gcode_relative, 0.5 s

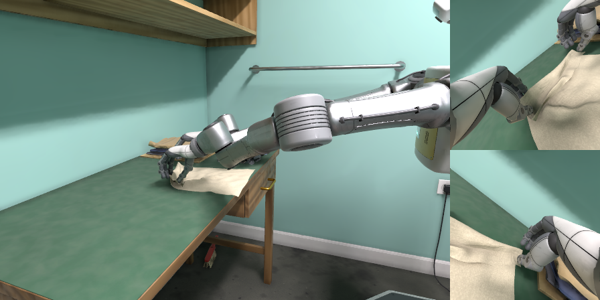R 953 -10 839, 41 2 -91, 91 6 41, 23, tips 16 34 134, 24 75 135, 7 72 136, -12 77 133. L 873 197 839, 34 -3 -94, -94 7 -34, 23, tips 16 -32 133, 24 -71 137, 7 -71 136, -11 -78 132. Base. Camera 360 1022 1171, 36 -90 -25, -93 -37 -1

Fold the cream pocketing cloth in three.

T1 G91 G1 X0.0 Y0.0 Z0.0 A0.0 B0.0 C0.0 S53.6
T1 M100 (thumb) 0.3 -1.7 0.2
T1 M100 (index) 0.1 1.6 0.1
T1 M100 (middle) -0.3 2.9 -0.7
T1 M100 (ring) -0.2 2.6 -0.5
T2 G91 G1 X0.0 Y0.0 Z0.0 A0.0 B0.0 C0.0 S54.0
T2 M100 (thumb) -0.8 1.2 -0.1
T2 M100 (index) 0.0 -1.9 -0.3
T2 M100 (middle) -0.1 -3.2 -0.7
T2 M100 (ring) 0.0 -1.3 -0.5
